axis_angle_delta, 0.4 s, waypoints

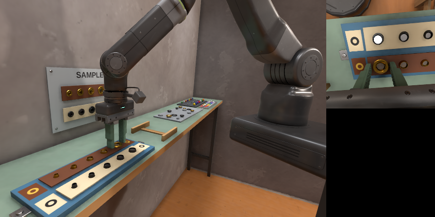R 258 522 32, 0 0 -100, -52 85 0, 39. Base. Camera -217 654 244, 83 -51 -22, -51 -86 5

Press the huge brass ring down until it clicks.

position: -0.1 0.0 0.5; rotation: -0.98 0.08 0.17 0.1; gripper: 2.5
base: 0.0 0.0 0.0
